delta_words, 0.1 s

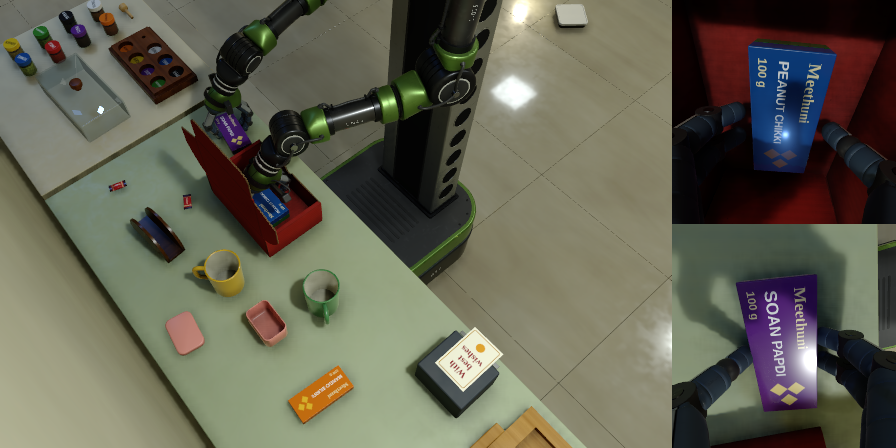R -304 1264 1036, 0 100 0, 87 0 49, 50, tips 0 -34 145, 12 34 147, -12 34 147. L -203 1241 807, -11 98 14, -77 0 -63, 64, tips 0 41 145, 12 -40 147, -12 -40 147. Base. Camera 1283, -2 86 51, 100 3 0

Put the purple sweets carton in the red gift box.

R up 19 close 15t500509498i500492499m500492499 L right 1 up 34 open 1t500500500 B500500500
